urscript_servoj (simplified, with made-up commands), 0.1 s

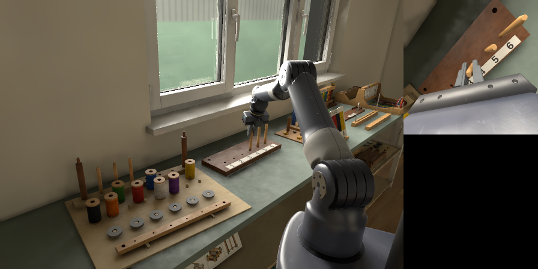R joints 58 62 46 2 51 -7, 432 -586 118, 21 -27 -94, -80 -61 0, 12. Torso joints 455. Base. Camera 120 703 649, 37 -85 -38, -91 -41 1
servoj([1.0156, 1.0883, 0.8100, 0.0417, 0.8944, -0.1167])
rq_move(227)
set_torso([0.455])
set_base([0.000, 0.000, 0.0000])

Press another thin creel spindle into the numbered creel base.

servoj([1.0144, 1.0970, 0.8121, 0.0416, 0.8832, -0.1159])
rq_move(255)
